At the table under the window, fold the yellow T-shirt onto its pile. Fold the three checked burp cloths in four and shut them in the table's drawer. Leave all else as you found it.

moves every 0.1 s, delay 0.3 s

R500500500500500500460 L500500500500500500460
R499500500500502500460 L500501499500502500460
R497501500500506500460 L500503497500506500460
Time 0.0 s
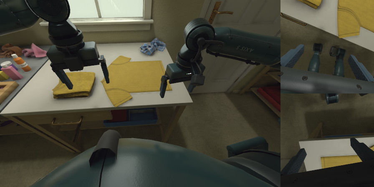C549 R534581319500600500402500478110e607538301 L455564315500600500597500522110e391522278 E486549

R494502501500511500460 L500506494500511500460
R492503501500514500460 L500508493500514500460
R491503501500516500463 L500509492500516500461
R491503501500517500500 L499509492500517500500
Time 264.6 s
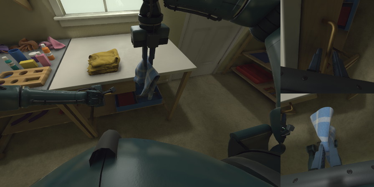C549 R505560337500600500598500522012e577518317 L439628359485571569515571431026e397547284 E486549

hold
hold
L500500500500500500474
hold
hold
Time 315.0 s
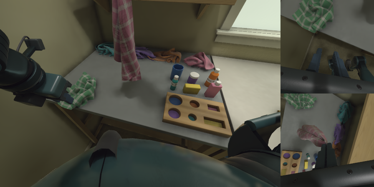C549 R488486349480589542481455587002e553484302 L439568301492594533599512489027e373528258 E486548

hold
hold
hold
hold
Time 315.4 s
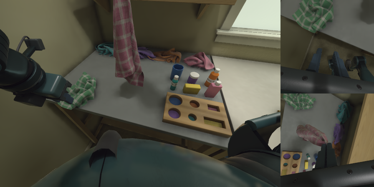C549 R488485349480588543482454587002e553484302 L439568301492594533599512489027e373528258 E486548

hold
hold
hold
hold
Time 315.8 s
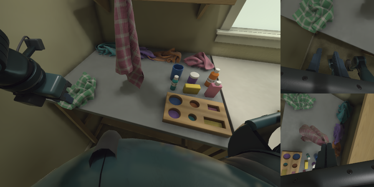C549 R488485349480588543482454587002e553484302 L439568301492594533599512489027e373528258 E486548

B499500500
B493503498
B482509496
B471515494
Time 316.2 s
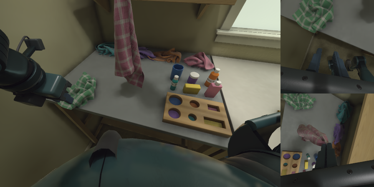C549 R488485349480588543482454587002e553484302 L439568301492594533599512489027e373528258 E486548

R499498497500500500500 B461519492
B453523490
B447526488
B442529487
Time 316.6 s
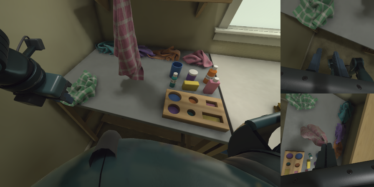C549 R488485349480588542482454587002e553484302 L439568301492594533599512489027e373528257 E486548

B441530487
B441529487
B444528488
B449525489
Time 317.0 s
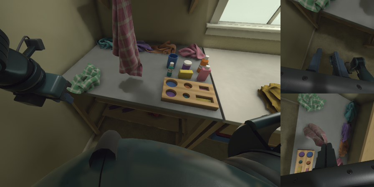C549 R488485349480589542482454587002e553484302 L439568301492594533599512489027e373528258 E486548

B456522491
B464518492
B474513494
B485507496
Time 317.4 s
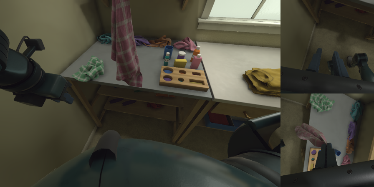C549 R488485349480588542482454587002e553484302 L439568301492594534599512489027e373528258 E486548

R500501502
B500498500
B501496499
B499494498
